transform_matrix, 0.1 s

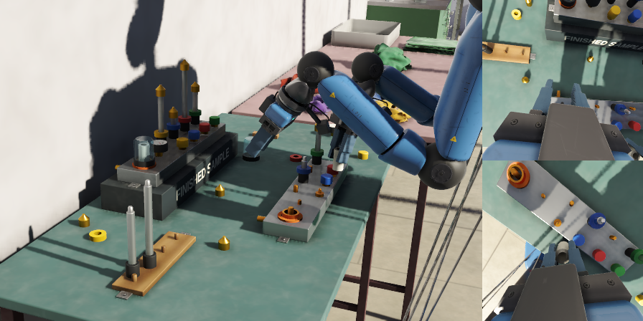R 374 30 128, 19 20 -96, 74 -67 1, 24. L 520 226 194, 54 -5 -84, -8 -100 0, 38. Base. Camera 109 1485 655, 31 -88 -35, -94 -35 3
right matrix: 0.644 0.741 0.190 0.374 0.713 -0.672 0.201 0.030 0.276 0.006 -0.961 0.128; gripper: 0.024
left matrix: 0.835 -0.082 0.544 0.520 -0.066 -0.997 -0.049 0.226 0.546 0.005 -0.837 0.194; gripper: 0.038
base: 0.000 0.000 0.000

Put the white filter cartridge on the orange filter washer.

right matrix: 0.527 0.836 0.154 0.390 0.802 -0.549 0.237 0.079 0.283 -0.001 -0.959 0.131; gripper: 0.000
left matrix: 0.850 0.080 0.521 0.545 0.069 -0.997 0.041 0.274 0.523 0.001 -0.852 0.203; gripper: 0.031
